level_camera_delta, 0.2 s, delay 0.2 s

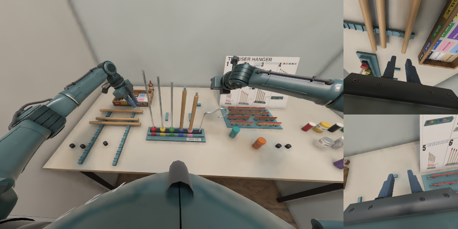R 228 320 506, 1 67 74, 100 0 -1, 35. L -206 416 492, 39 92 -3, 11 -2 99, 25. Base. Head 3 46. Camera 1287, 0 72 70, 100 0 0

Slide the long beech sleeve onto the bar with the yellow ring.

R500500500 L501520513497492493500 B500500500 E501500
